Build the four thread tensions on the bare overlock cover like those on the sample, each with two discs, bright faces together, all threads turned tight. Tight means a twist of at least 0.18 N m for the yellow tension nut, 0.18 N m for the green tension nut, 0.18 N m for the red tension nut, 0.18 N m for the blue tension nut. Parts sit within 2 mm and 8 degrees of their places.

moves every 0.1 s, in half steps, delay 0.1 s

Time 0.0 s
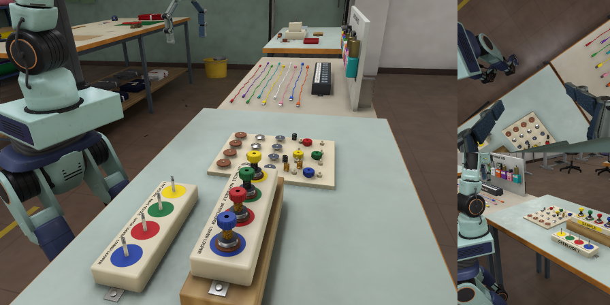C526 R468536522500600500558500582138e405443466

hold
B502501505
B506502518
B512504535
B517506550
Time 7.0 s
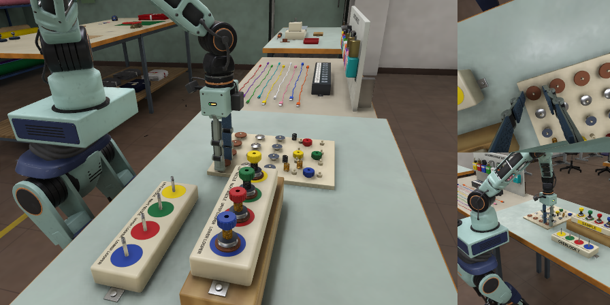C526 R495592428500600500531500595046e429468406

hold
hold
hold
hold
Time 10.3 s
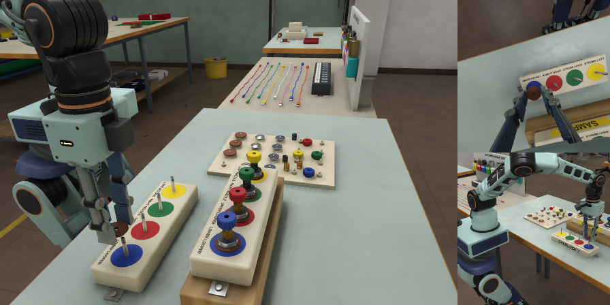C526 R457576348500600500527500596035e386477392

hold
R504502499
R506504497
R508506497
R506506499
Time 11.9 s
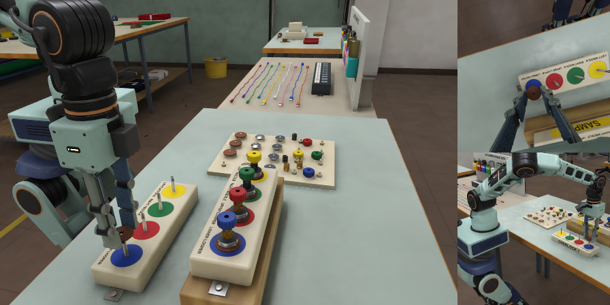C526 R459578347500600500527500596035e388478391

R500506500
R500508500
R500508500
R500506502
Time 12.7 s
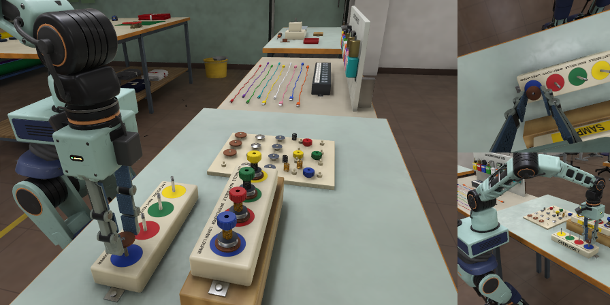C526 R459580348500600500527500596035e388479391

R500508500e495508495
R500510500
R500512500
R500512500
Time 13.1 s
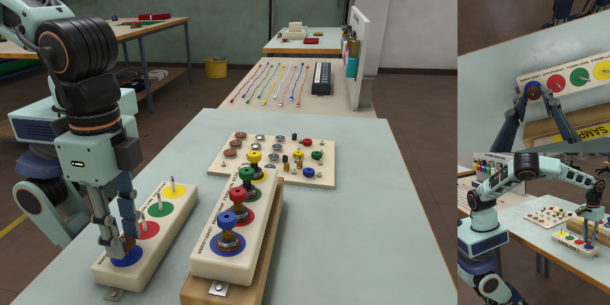C526 R459582347500600500527500596035e388481389

R500510500
R500510500
R500512500
R500512500
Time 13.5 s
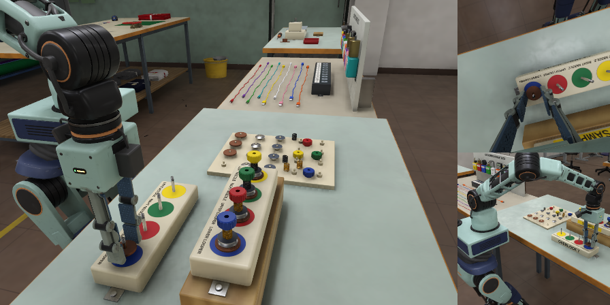C526 R459585347500600500527500596035e388482389

R500508500
R500504500
hold
hold
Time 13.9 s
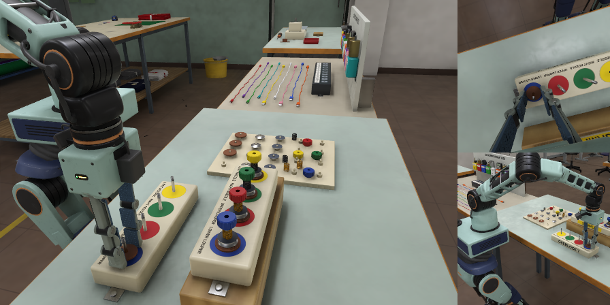C526 R459587347500600500527500596035e389483388

hold
R500500500500500500511
hold
hold
hold
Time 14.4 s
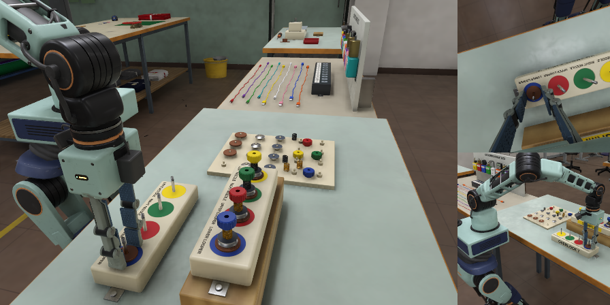C526 R459587347500600500527500596043e389483388

hold
hold
R500486500
R500470500
R500452502
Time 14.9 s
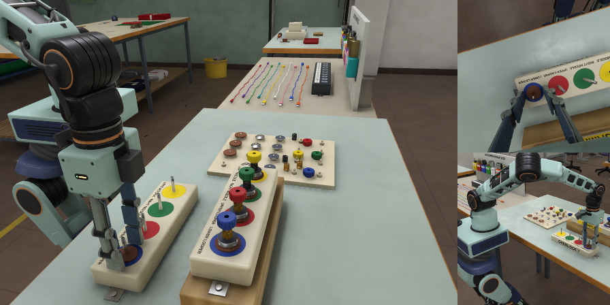C526 R459586347500600500527500596046e389482389

R501442508e493478518
R513452530
R524470555
R536480577
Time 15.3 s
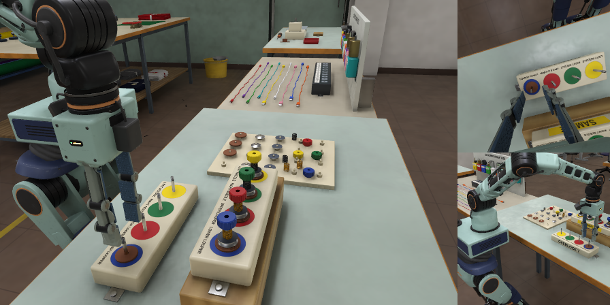C526 R460575350500600500527500596046e388477393

R538488587e514470522
R539494593502498500500e516474520
R541496592e522474520
R543498594e528478519
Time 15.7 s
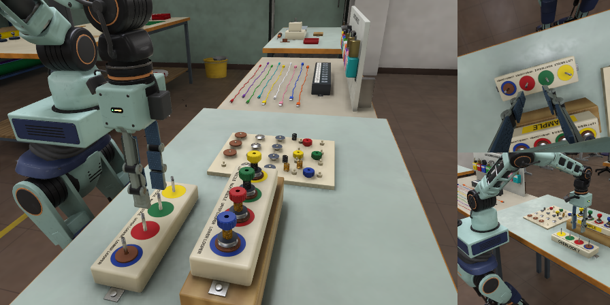C526 R467572366500600499527501596046e391469398

R543502594e532480519
R541504592e533482516
R541504592500498500500e535484516
R541506592e539486515
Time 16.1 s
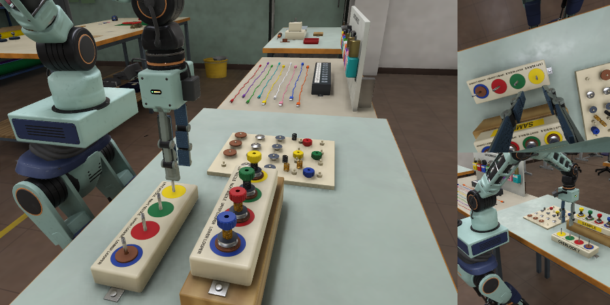C526 R477572389500600500526500597046e398464403

R541508594502498500500e543490515
R541510594e547492514
R541512592e549496514
R541514592e553498515
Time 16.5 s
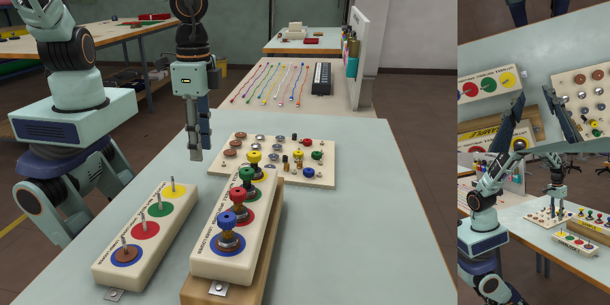C526 R486574410500600499525501597046e409462406

R538518591e557502514
R538522591502498500500e561506513
R537524583e561510513
R531530570e557512512
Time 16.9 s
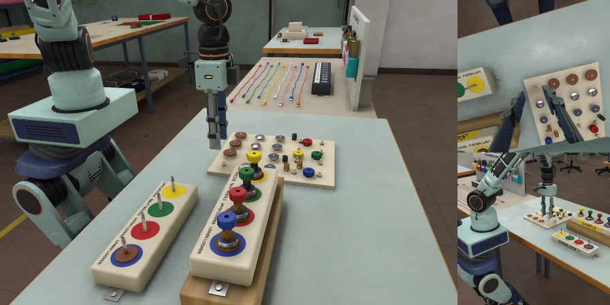C526 R494578430499600500524500597046e422462410

R524534553e548514508
R513528528e531514501
R504524511
R500514502
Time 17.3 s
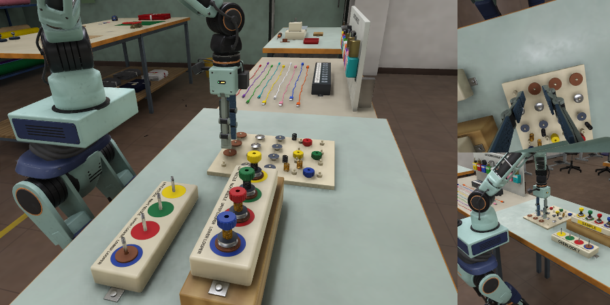C526 R499585442499600500524500597046e433465412

hold
hold
hold
R500508500
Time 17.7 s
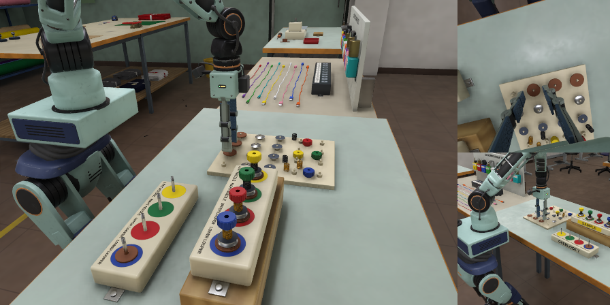C526 R499586442500600500524500597046e434466412

R500516500
R500522500
R500522500
R500516500
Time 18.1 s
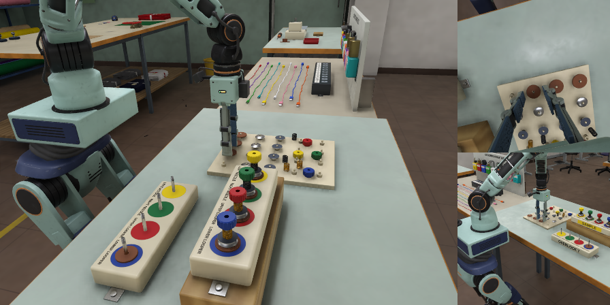C526 R499590442500600500524500597046e436467411

R500508498
hold
hold
R502500500500500498484
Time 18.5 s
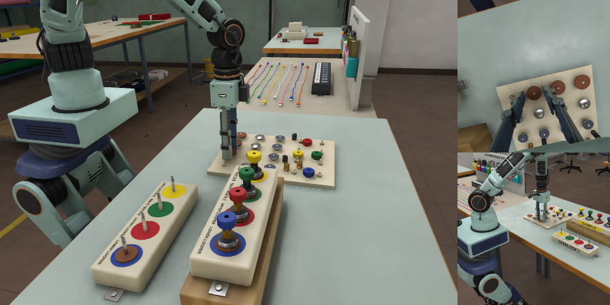C526 R499592442500600500524500597046e437468411

hold
R500500500
hold
hold
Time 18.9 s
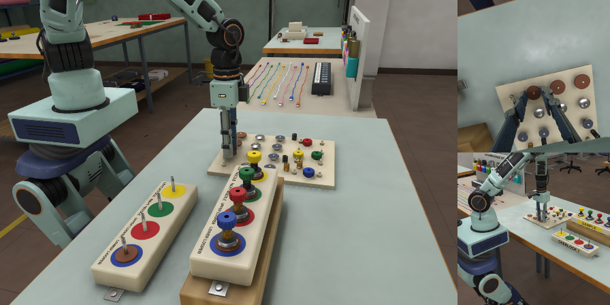C526 R500592442501600500524500597035e437468411

R500500500500500500494
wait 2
R500486500
R498472498
R491460481e469486495
R483458462
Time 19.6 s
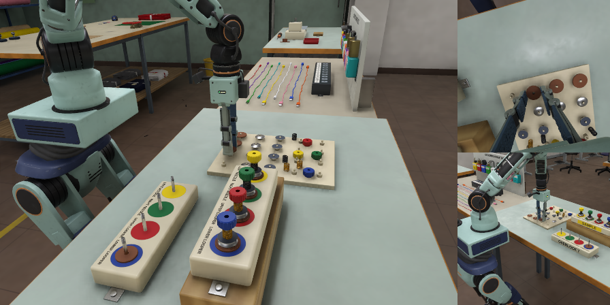C526 R499589442501600500524500597035e435466412

R473460438
R464466421
R458472414e432492484
R458476412e434498483
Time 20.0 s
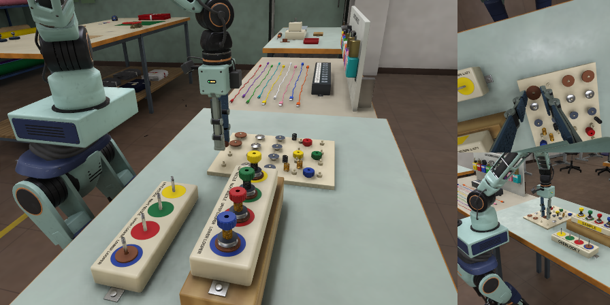C526 R494580429501600500524499597035e422462409

R458480412e441500486
R460482412e447502487
R460484410e449504487
R458486412e453506488
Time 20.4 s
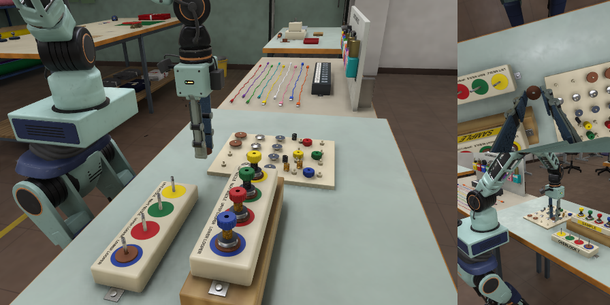C526 R485575410501600501524499597035e407462406

R457488408498502500500e455508490
R457490408e459512487
R458492410e463516486
R458494410e467518484
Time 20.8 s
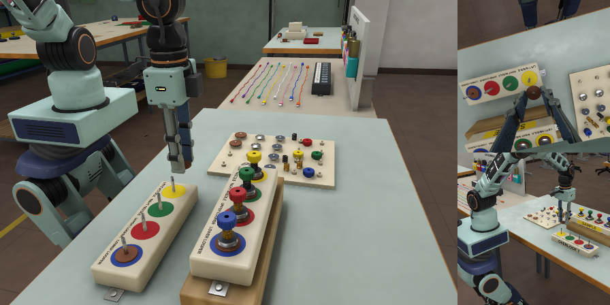C526 R476572390501600501525499597035e397464403

R458498412e473520483
R460504414e476522482
R467510427e484524480
R474518446498502502500e491520483
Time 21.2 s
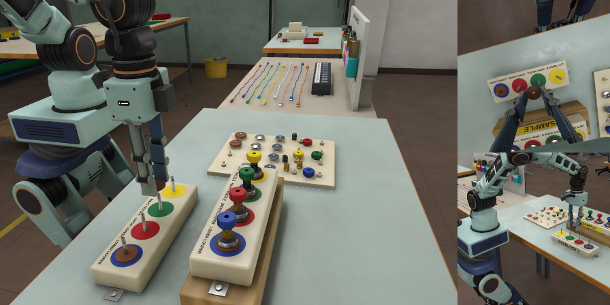C526 R466572370501600501525499597035e389469399

R485522470
R496522489498500500500
R500512498
hold
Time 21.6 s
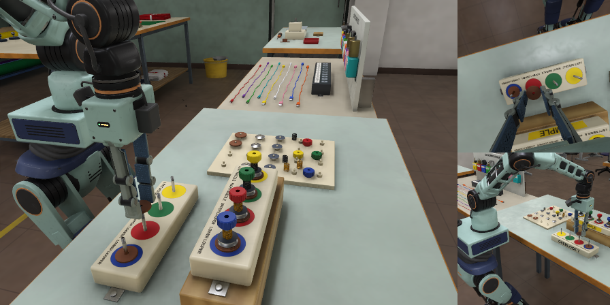C526 R463576362500600500525500597035e388472396

R500500500
hold
hold
R500504500
R500508500
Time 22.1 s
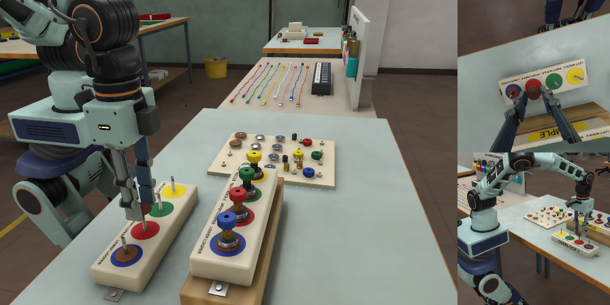C526 R463577362500600500525500597035e388473396

R500508500
R500506500
R500506500
R500508500
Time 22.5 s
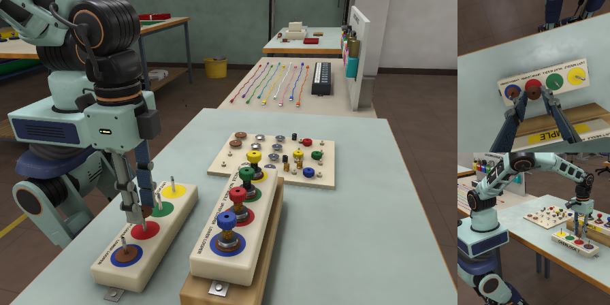C526 R463578362500600500525500597035e389473395

R500508500
R500506500
R500506500
R500506500
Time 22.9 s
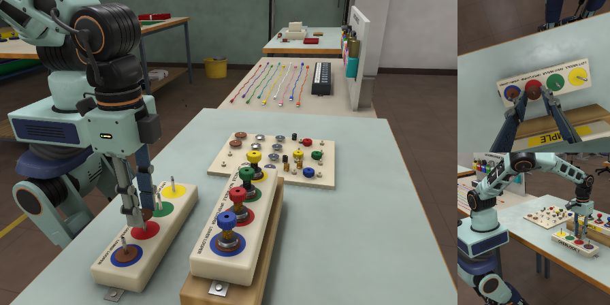C526 R463580362500600500525500597035e389474395

R502506500
R500506500
R500508500
R500512500
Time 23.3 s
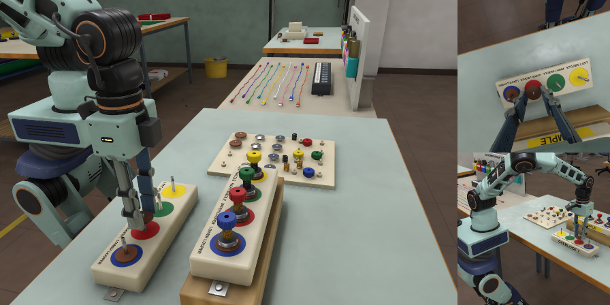C526 R463581362500600500525500597035e389474394

R500512500
R500512500
R500510500
R500512500
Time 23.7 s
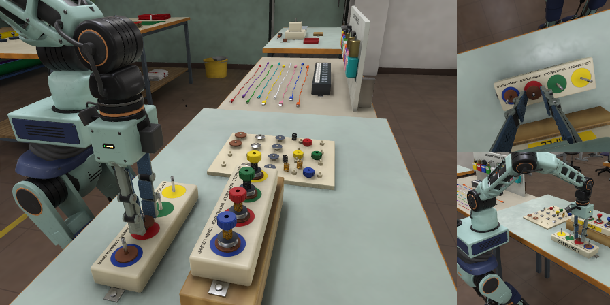C526 R463584362500600500525500597035e390475393

R500512500
R500510500
R500508500e497508494
R500506500
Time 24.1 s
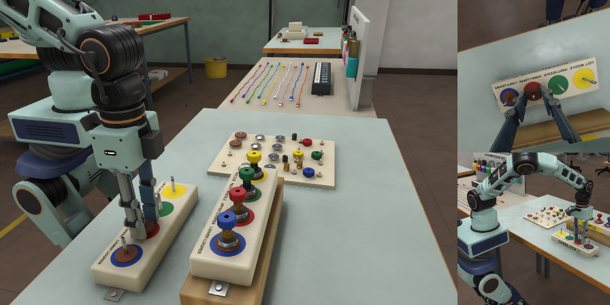C526 R463586362500600500525500597035e390476393

hold
R500502500
hold
hold
R500500500500500500511
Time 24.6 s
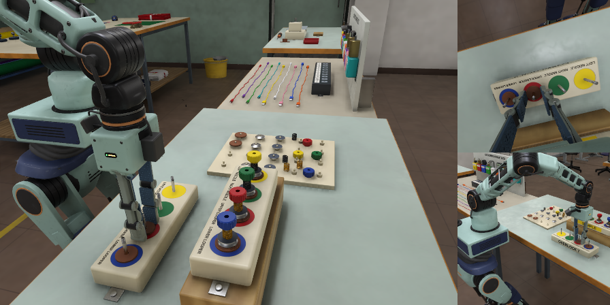C526 R463587362500600500525500597035e390477392

hold
hold
hold
hold
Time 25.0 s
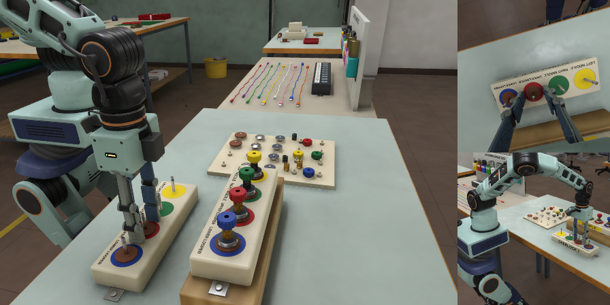C526 R463587362500600500525500597046e390477392

hold
R500484500
R500466502
R501448504
R504442513
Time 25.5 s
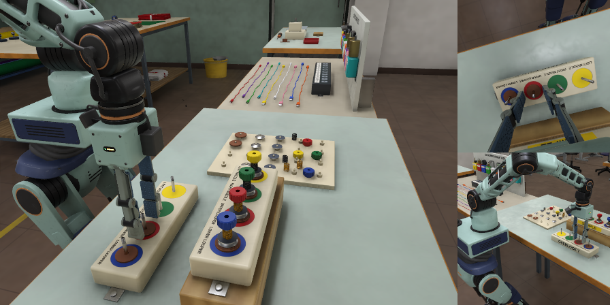C526 R463584362500600500525500597046e389475393

R517454540e502474522
R530472568500498500500e510476521
R540484586500496500500e522474522
R543492594e531474523
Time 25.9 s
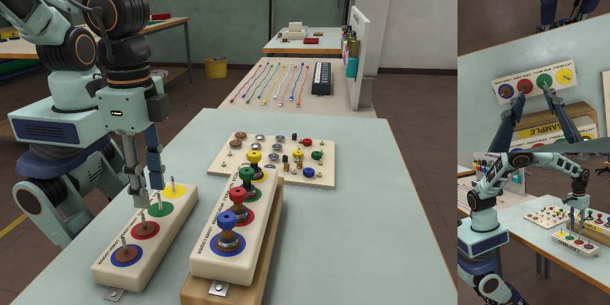C526 R466574371500600500525500597046e390469399

R544498600502498500500e534476520
R544500600502498500500e538480518
R544502598502496500500e542484517
R544504600e546488516
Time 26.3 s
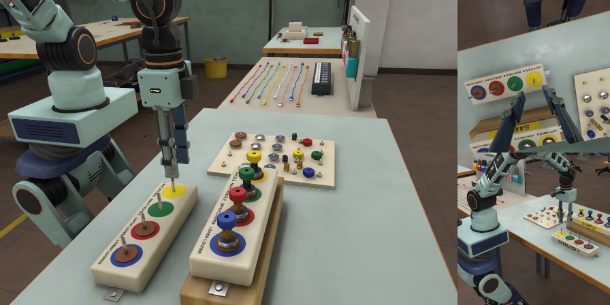C526 R475573390500600500523500597046e398463404

R544506600502498500500e549490516
R544508600502498500500e553492515
R544510600500496500500e558496516
R544512598e560500516
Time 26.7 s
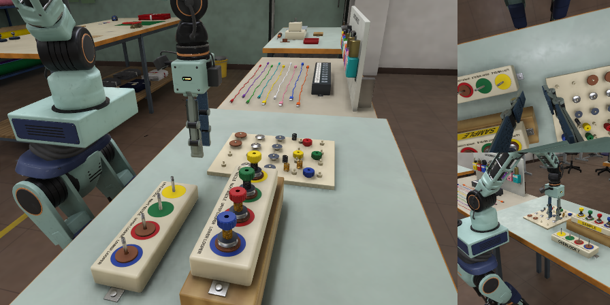C526 R485574415500600500521500598046e409461408

R544514600502498500500e564504517
R542516598502498500500e566506519
R542520598502496500500e571510520
R541522594e571514522
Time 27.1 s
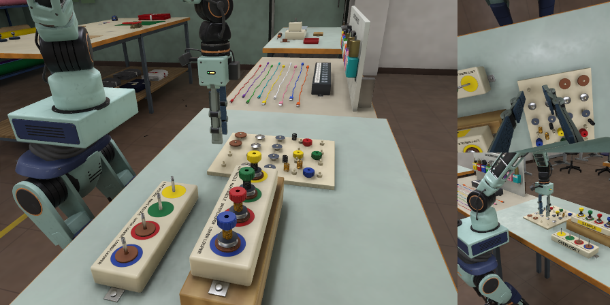C526 R495577436500600499519501598046e424461412

R536526579e564518519
R527530562502498498500e555518515
R517530538e538516507
R507526515
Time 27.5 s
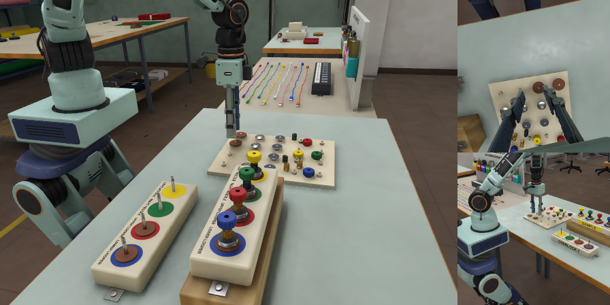C526 R502583454500600500517500599046e439465417

R501514504
R498504500500500500500
hold
hold
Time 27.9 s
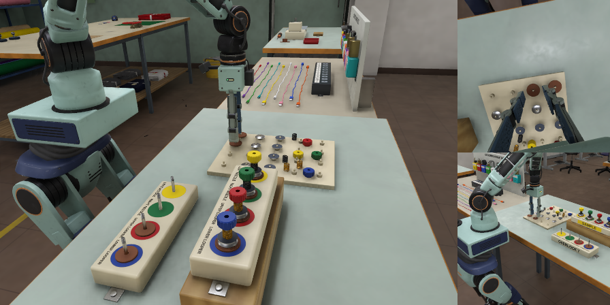C526 R503587456500600500517500599046e442466417

R502508498
R502516498
R502520500
R500520502
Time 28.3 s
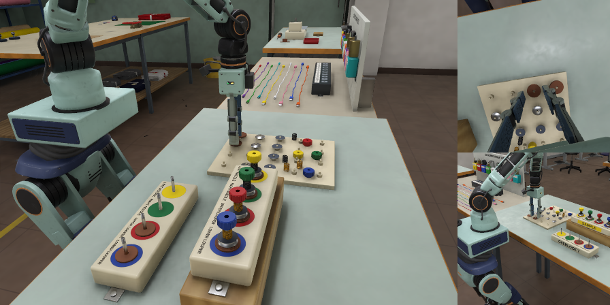C526 R503589456500600500517500599046e443467417

R500516500
R500510498
hold
hold
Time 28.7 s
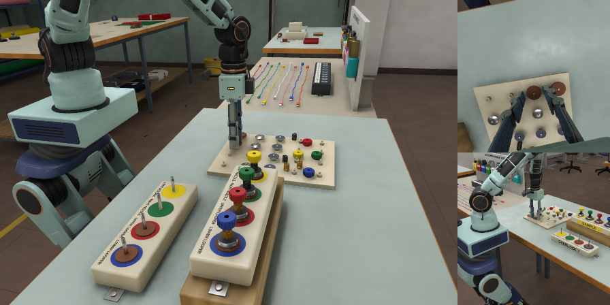C526 R503592456500600500517500599046e445469417

R500500502500500500484
hold
R500500500
hold
